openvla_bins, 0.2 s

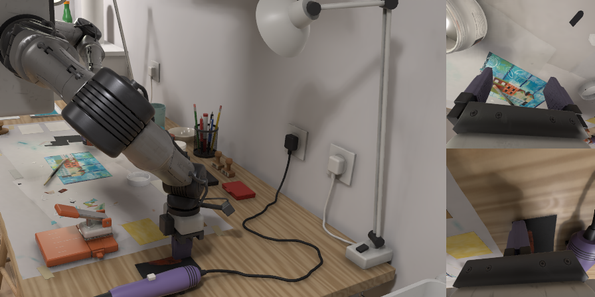R -90 224 1038, -7 94 34, 50 33 -80, 0. L -396 -30 1513, -7 94 35, 81 25 -52, 94. Base. Camera 587, 7 -94 -35

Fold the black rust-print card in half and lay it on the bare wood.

121 115 119 128 128 128 0 128 128 128 128 128 128 255 128 128 128
